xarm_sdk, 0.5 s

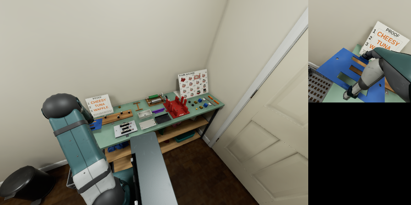R 306 -553 81, 26 1 -97, 4 -100 0, 96, tips 15 -15 122, 22 111 122, 4 108 125. Base. Head -105 41. Camera -81 91 797, -20 -73 -66, -97 26 0
arm.set_servo_cartesian([305.6, -553.2, 80.5, 180.0, -15.0, 2.3])
arm.set_gripper_position(850)
arm.move_thumb(15.3, -15.0, 121.6)
arm.move_index(21.5, 110.7, 121.9)
arm.move_middle(4.3, 107.6, 125.1)
base.move(0.0, 0.0, 0.0)
head.move(-105.1, 41.3)

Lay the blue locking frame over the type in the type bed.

arm.set_servo_cartesian([305.2, -553.1, 81.2, 179.9, -15.0, 2.3])
arm.set_gripper_position(838)
arm.move_thumb(15.3, -3.8, 124.6)
arm.move_index(19.7, 98.6, 125.9)
arm.move_middle(5.2, 99.7, 126.1)
base.move(-63.9, -0.8, 0.6)
